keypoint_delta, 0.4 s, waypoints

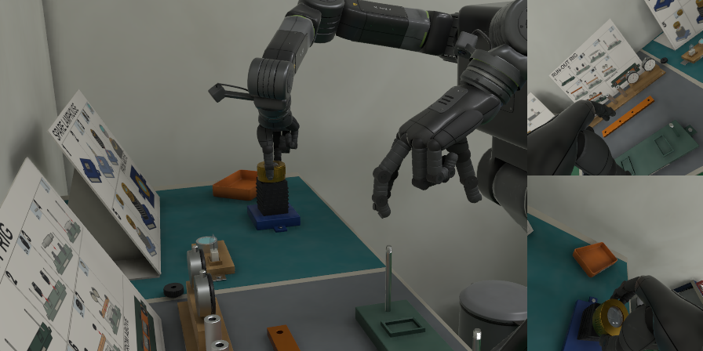R 1 360 1246, -1 100 0, 11 0 99, 49, tips 15 14 124, 24 79 126, 6 78 125, -10 41 57, -22 41 52. L 186 256 729, 0 100 0, 98 0 21, 96, tips 15 12 123, 23 -106 124, 6 -106 125, -10 -40 66, -21 -39 60. Base. Camera 471, -1 29 96, 100 4 0

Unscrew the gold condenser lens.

R500500500547500531453500467t500517497i499491499m500491498r500502499l500501499 L500500500t500500500i500500500m500500500r499499501l500500500 B500500500
